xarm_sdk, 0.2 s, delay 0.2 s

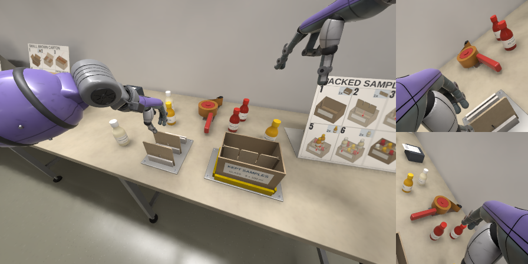R 480 -291 320, 0 0 -100, 99 16 0, 96, tips 15 -12 123, 23 106 124, 6 106 125, -10 40 66. L 559 80 129, 6 -4 -100, -86 50 -7, 27, tips 15 -26 124, 24 -68 125, 6 -68 125, -10 -41 66. Base. Head -7 41. Camera 183 -11 417, 75 -10 -66, -13 -99 0
right.set_servo_cartesian([479.6, -290.7, 320.1, 179.9, -0.1, 99.3])
right.set_gripper_position(850)
right.move_thumb(15.1, -12.3, 123.0)
right.move_index(23.2, 105.5, 124.3)
right.move_middle(6.1, 106.3, 125.3)
right.move_ring(-10.1, 40.4, 66.0)
left.set_servo_cartesian([559.3, 80.1, 128.8, -176.0, -0.1, -120.2])
left.set_gripper_position(241)
left.move_thumb(15.0, -25.7, 124.1)
left.move_index(23.8, -68.0, 125.5)
left.move_middle(5.7, -67.8, 125.0)
left.move_ring(-10.1, -40.6, 66.1)
base.move(0.0, 0.0, 0.0)
head.move(-7.4, 41.2)

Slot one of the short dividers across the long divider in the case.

right.set_servo_cartesian([479.4, -290.6, 320.1, 179.9, -0.1, 99.3])
right.move_thumb(14.9, -12.0, 123.1)
right.move_index(22.6, 105.6, 124.2)
right.move_middle(5.5, 106.3, 125.3)
right.move_ring(-10.1, 39.8, 66.6)
left.set_servo_cartesian([559.2, 80.2, 93.2, -175.8, 0.0, -120.1])
left.set_gripper_position(240)
left.move_thumb(15.2, -26.1, 124.2)
left.move_index(23.3, -68.0, 125.4)
left.move_middle(5.3, -67.5, 125.0)
left.move_ring(-10.0, -40.8, 66.2)
base.move(-0.1, 0.1, 0.0)
